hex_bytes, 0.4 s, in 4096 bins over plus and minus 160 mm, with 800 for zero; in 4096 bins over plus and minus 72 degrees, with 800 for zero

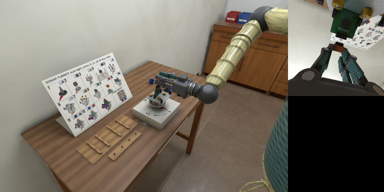R 82 417 711, -82 0 57, -57 0 -82, 27. Base. Camera 648, 0 59 81, 100 0 0

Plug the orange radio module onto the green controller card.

83B7F4807800800800FF9800800800
